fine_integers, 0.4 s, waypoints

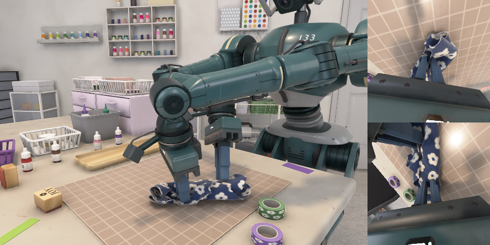R 471 41 41, 31 30 -90, -40 -82 -41, 10. L 569 15 23, -23 -9 -97, -39 -90 18, 12. Base. Camera 889 360 271, -67 -71 -21, -73 68 -1
47124,4103,4084,-26622,6634,-3334,950,56903,1462,2261,29150,-6323,-3136,1163,0,0,0

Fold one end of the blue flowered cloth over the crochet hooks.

47129,4121,4069,-26626,6633,-3332,976,56897,1471,2243,29149,-6335,-3132,1157,13,9,3
